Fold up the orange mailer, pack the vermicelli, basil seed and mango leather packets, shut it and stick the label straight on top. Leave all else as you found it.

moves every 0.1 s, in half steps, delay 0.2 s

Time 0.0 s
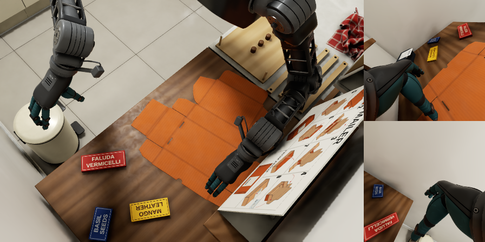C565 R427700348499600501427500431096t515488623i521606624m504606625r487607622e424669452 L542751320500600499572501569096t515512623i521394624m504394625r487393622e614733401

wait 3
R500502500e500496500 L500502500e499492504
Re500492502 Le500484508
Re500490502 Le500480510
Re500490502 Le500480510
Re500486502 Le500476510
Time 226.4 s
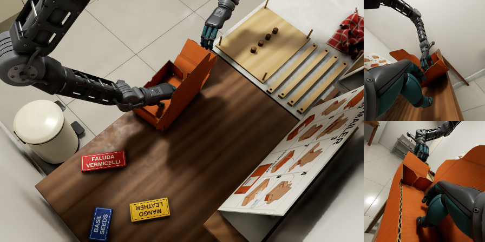C565 R498769397532594510583467545040t515519624i521574625m504574626r487575622e412662361 L536753452489588454551545573049t515485624i521421626m504421625r488420622e620658497

L467474440499514496500
L461472431501514494500
L458478430504508491500
L456484428507502486500
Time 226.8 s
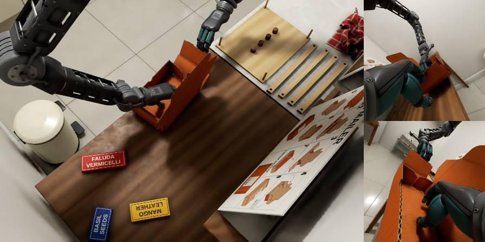C565 R498769397532594510583467545040t515519624i521574625m504574626r487575622e412662361 L531749443488588454558544569049t515485624i521421626m504421625r488420622e620659496

Rt503491502 L454490429508498484500e457536500
L452494431509496479500e447544494
L457506434508494475500
L462516447507492471500
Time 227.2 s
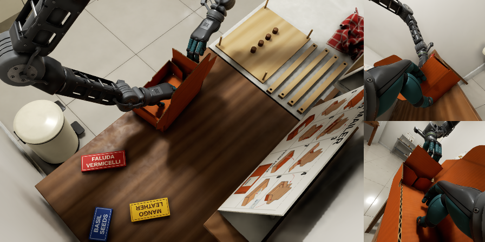C565 R498769397532594510583467545040t515520624i521574625m504574626r487575622e412662361 L522747428498591459562533571049t515485624i521421626m504421625r488420622e612666495

L474530461506492468500
L483544473502494465500
Rt502490500 L492554485496494466500t500495500i500505500m500505500r500505500
L501556498491496473500i500505500
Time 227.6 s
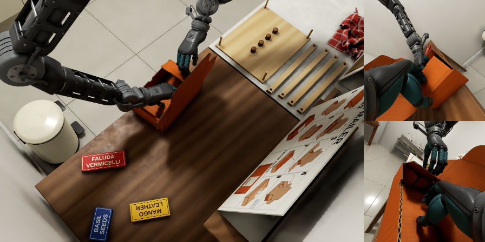C565 R498769397532594510583468545039t515520625i521574625m504574626r487575622e412661361 L516753419523590463564515575048t515485624i521423625m504421625r488420622e598676492

L507548504492498483500t500495500m500505500r500505500
L509536504t500496500i500502500m500505500r500505500
L507526504t500496500i501500500m500505500r500505500
L507522504t500496500m500505500r500505500
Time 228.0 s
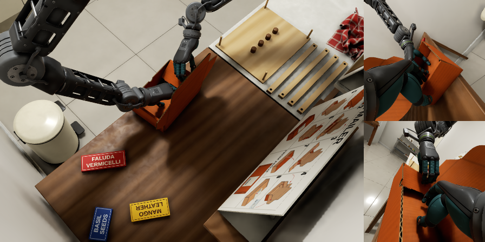C565 R498769397532594510583467545039t515520624i521574625m504574626r487575622e412662361 L517761419532585459564513576038t515480624i520426625m504427625r488426622e591679490

L505520505t500496500m500505500r500505500
L505518505t499496500i500501500m500499500r500506500
L505516505502500501500t499496500m500499500r500506500
L505514505t500496500r500506500
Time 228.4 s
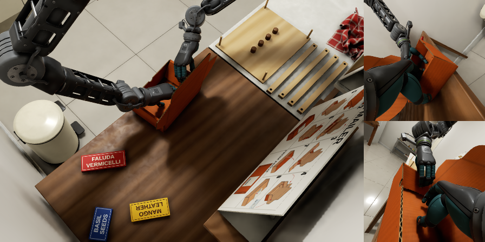C565 R498769397532594510583467545039t515520624i521574625m504574626r487575622e412662361 L518764419532585459564512576033t515475624i521425626m504430625r488433622e590680489

L503514505t500496500r500501500
L504512507t500496500
L504512507t500496500
L504512507t500496500
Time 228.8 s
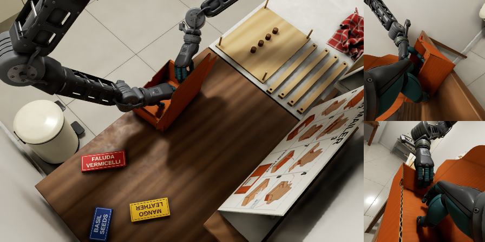C565 R498769397532594510583467545039t515520624i521574625m504574626r487575622e412662361 L518767419532585459564512576029t515470624i521425626m504428625r487434622e590680489

Rt502490502 L504512507t500496500
L506512507t500496500
Lt500496500
L506502507499502502500t500497499i500503500m500502500r500500499
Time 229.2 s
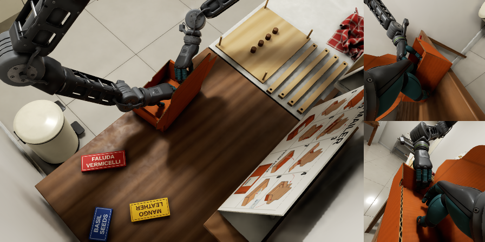C565 R498769397532594510583467545039t515520624i521574625m504574626r487575622e412662361 L518769419532586459564512576024t515466625i521425626m504428626r487432622e589680488

Rt502489501 L506498509497504503500t502481493i500513498m500507498
L506496509497504503500t504468484i499521495m500512496r501503499
L504492507497504505500t505464480i499525493m500514495r501508497
Rt502488501 L504490507495504505500i499525492m501515495r501509497
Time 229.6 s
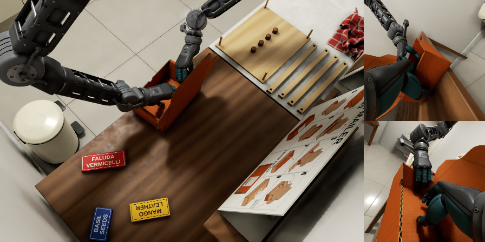C565 R498769397532594510583467545039t515521625i521574625m504574626r487575622e412662361 L519768419530585457565515574019t516462623i521426626m504428625r487431622e591680488

Rt502488500 L503486505495504505500
L501486504495502505500
L499484502495502505500t502473485i499514495m500508497r500506499
Rt501490501 L501486504493502504500
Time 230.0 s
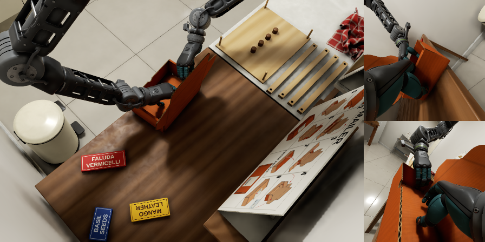C565 R498769397532594510583468545040t515519624i521574625m504574626r487575622e412661361 L519767420526585454567518572003t517455621i521437623m505436623r488435620e594679488

L501486504493504504500
Lt503472484r501508498
hold
hold
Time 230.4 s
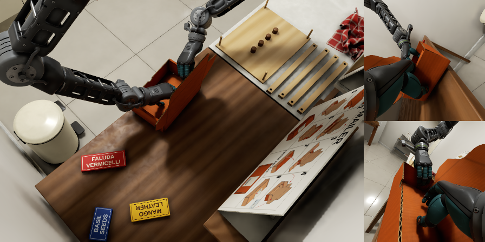C565 R498769397531594510583468545039t516521624i521574625m504574626r487575622e412661361 L519766420525584452567520571004t517456622i520437623m504437624r488436621e595679488

L499494502t502473485i500511497r500506498
L499502502495500497500t500479490i501507498m500505498r500505498
L497512503492500492500t499484492i501505499m500504498
L494516501490500486500t499487494i500503499m500503498r500504499
L494520499490498486500t498488495i500501500m500503499
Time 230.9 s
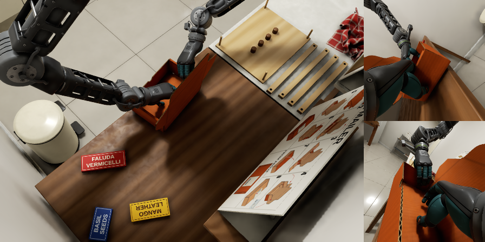C565 R498769397531594510583468545039t515520624i521574625m504574626r487575622e412661361 L519767420527583452568520571004t517456622i521437624m504437624r488436621e593680488

L495524497490498486500t498490496m500502499r500503499
Rt501490501 L497528497492498485500i500499500m500501499r500501499
L501528496495500489500t503490497
L503528497t505488496i500501500m500499501r500499500
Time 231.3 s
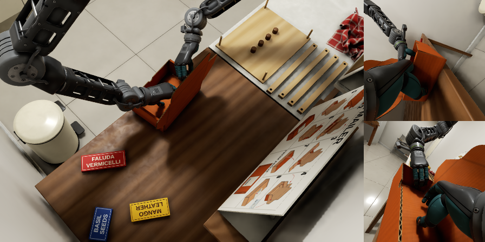C565 R498769398532594510583467545040t515519624i521574625m504574626r487575622e412661361 L518769421535577447568518571006t512459622i521437624m504438623r487438621e587681487

Rt501491501 L503528497
L505528497
Rt501492502 L505530497
Lt506487496
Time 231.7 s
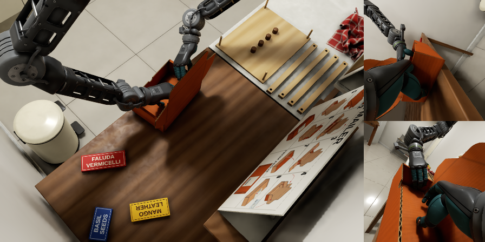C565 R498769398531594510583468545041t515518624i521574625m504574626r487575622e412661361 L518770420535578448567518572008t511460623i521437624m504437624r487437621e587682487

Rt501493501
Lt506487496
L507530496494500485500
hold
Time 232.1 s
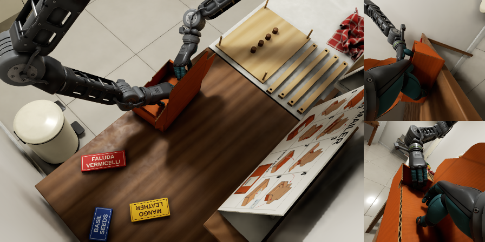C565 R498769397531595510583468545040t515519624i521574625m504574626r487575622e412661361 L517770420533579448567519571009t510461623i521438624m504437624r487437621e587682486

hold
R495470495501498498500 L505526497502502483500m500499500
R495428495501496498500 L505524497508500482500t507477490i500505498m500502499r500502500
R494396493501494498500t500501500 L505520497510500481500t508468482i499513495m500507497r501505499
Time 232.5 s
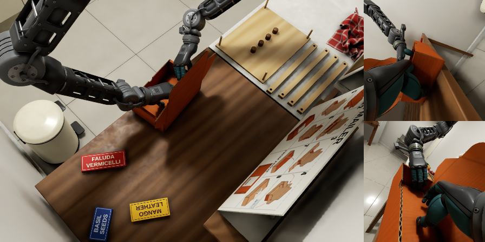C565 R498768398531595510583468545045t516515625i521574625m504574626r487575622e411660360 L517770420533579449568518571007t512459623i521437624m504436624r487436621e587682487

R492394494500494500500t499498499i500508500m500508500r500508500 L503516495510498481500t508468481i499514494
R487412481495498503500t499487499i500520500m500520500r500518500 L503514497512498483500t508468481i499516494m500509497
R477436466488502509500r500518500 L507512494513498485500t508468481r500505498
R467464448481504515500r500512500 L524506480507502488500
